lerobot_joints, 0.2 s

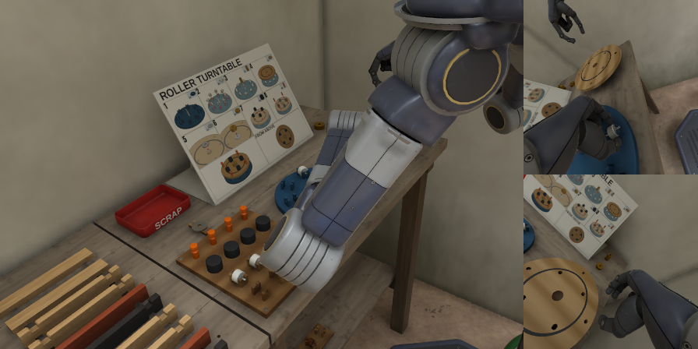R joints 66 26 -37 108 38 -95 -24, 442 -351 952, 0 0 -100, 98 22 0, 40, tips 15 20 124, 24 74 125, 6 74 125, -10 40 66, -21 39 60. L joints 51 38 -110 110 34 -58 3, 327 -20 834, 0 0 -100, -43 90 0, 14, tips 15 -25 124, 15 -66 126, 6 -44 67, -10 -41 60, -22 -40 55. Torso joints 615. Base. Camera -106 714 1413, 61 -59 -53, -74 -67 -9
{"right_j1.pos": 65.8, "right_j2.pos": 26.5, "right_j3.pos": -37.2, "right_j4.pos": 108.4, "right_j5.pos": 38.4, "right_j6.pos": -95.2, "right_j7.pos": -24.3, "right_grip.pos": 41, "right_thumb_x.pos": 15.3, "right_thumb_y.pos": 19.6, "right_thumb_z.pos": 123.9, "right_index_x.pos": 23.6, "right_index_y.pos": 74.2, "right_index_z.pos": 125.2, "right_middle_x.pos": 6.0, "right_middle_y.pos": 74.4, "right_middle_z.pos": 124.9, "right_ring_x.pos": -9.9, "right_ring_y.pos": 40.2, "right_ring_z.pos": 66.2, "right_little_x.pos": -21.5, "right_little_y.pos": 39.2, "right_little_z.pos": 60.0, "left_j1.pos": 51.0, "left_j2.pos": 37.6, "left_j3.pos": -110.0, "left_j4.pos": 110.3, "left_j5.pos": 33.6, "left_j6.pos": -57.6, "left_j7.pos": 2.6, "left_grip.pos": 15, "left_thumb_x.pos": 14.5, "left_thumb_y.pos": -25.3, "left_thumb_z.pos": 124.2, "left_index_x.pos": 15.2, "left_index_y.pos": -65.6, "left_index_z.pos": 125.6, "left_middle_x.pos": 6.5, "left_middle_y.pos": -43.7, "left_middle_z.pos": 67.4, "left_ring_x.pos": -10.4, "left_ring_y.pos": -41.2, "left_ring_z.pos": 60.1, "left_little_x.pos": -21.7, "left_little_y.pos": -40.3, "left_little_z.pos": 54.6, "t1.pos": 614.7, "forward.pos": 0.0, "left.pos": 0.0, "turn_left.pos": 0.0}

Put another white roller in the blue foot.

{"right_j1.pos": 65.8, "right_j2.pos": 26.5, "right_j3.pos": -37.2, "right_j4.pos": 108.4, "right_j5.pos": 38.4, "right_j6.pos": -95.2, "right_j7.pos": -24.3, "right_grip.pos": 42, "right_thumb_x.pos": 14.7, "right_thumb_y.pos": 18.9, "right_thumb_z.pos": 123.7, "right_index_x.pos": 24.3, "right_index_y.pos": 74.4, "right_index_z.pos": 125.2, "right_middle_x.pos": 6.0, "right_middle_y.pos": 74.3, "right_middle_z.pos": 124.9, "right_ring_x.pos": -10.0, "right_ring_y.pos": 41.0, "right_ring_z.pos": 66.2, "right_little_x.pos": -21.2, "right_little_y.pos": 39.2, "right_little_z.pos": 60.1, "left_j1.pos": 51.0, "left_j2.pos": 37.6, "left_j3.pos": -110.1, "left_j4.pos": 110.3, "left_j5.pos": 33.5, "left_j6.pos": -57.5, "left_j7.pos": 2.6, "left_grip.pos": 19, "left_thumb_x.pos": 14.6, "left_thumb_y.pos": -23.7, "left_thumb_z.pos": 124.2, "left_index_x.pos": 15.1, "left_index_y.pos": -69.0, "left_index_z.pos": 125.7, "left_middle_x.pos": 6.5, "left_middle_y.pos": -43.7, "left_middle_z.pos": 68.9, "left_ring_x.pos": -10.4, "left_ring_y.pos": -41.2, "left_ring_z.pos": 61.6, "left_little_x.pos": -21.7, "left_little_y.pos": -40.3, "left_little_z.pos": 56.1, "t1.pos": 614.7, "forward.pos": 0.1, "left.pos": 0.0, "turn_left.pos": 0.0}
